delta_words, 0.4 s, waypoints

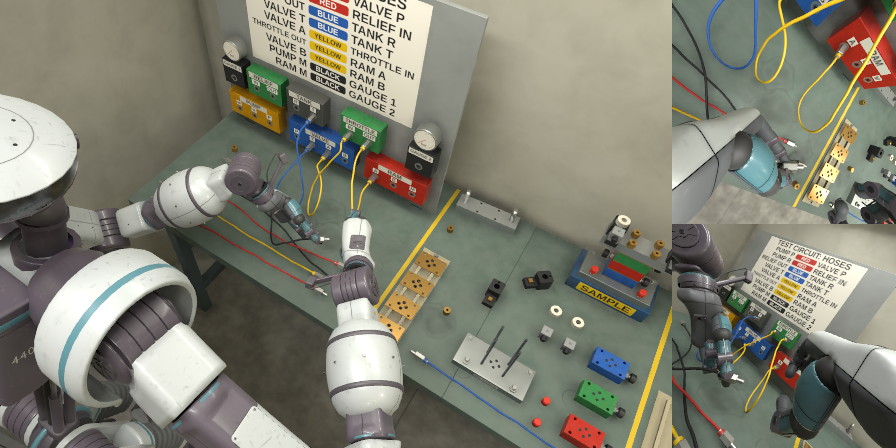R 64 1087 752, 7 86 51, 12 -52 85, 19, tips 24 31 133, 25 86 135, 9 54 92. L -37 1136 792, 69 31 -66, -7 -87 -49, 1, tips 21 -42 153, 25 -71 156, 8 -55 79. Base. Camera 2067, 1 80 59, 100 -2 0

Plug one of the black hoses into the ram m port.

R right 24 down 7 near 44 tipnear 3 cw 17 tipleft 1 close 1t500500500i500500500m500500500 L right 2 up 78 near 1 ccw 8 tipleft 1 close 1t504478492i503526489m500499500 B500500500
